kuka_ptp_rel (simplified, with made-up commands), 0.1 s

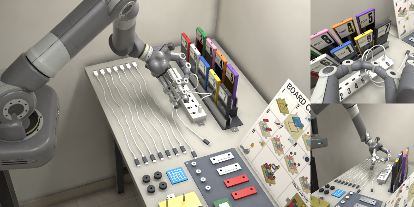R joints -22 53 34 110 86 -80 93, 611 359 125, 84 -9 -54, -26 -93 -24, 0, tips 0 -12 158, 30 124 157, 0 7 161, -30 124 158. Torso joints 844. Base. Camera 361 -1024 1251, 7 74 -67, 100 -9 1

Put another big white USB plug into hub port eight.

PTP_REL {A1 0.67, A2 0.19, A3 -1.62, A4 1.66, A5 -4.22, A6 -1.68, A7 1.31}
GRIP(0.1)
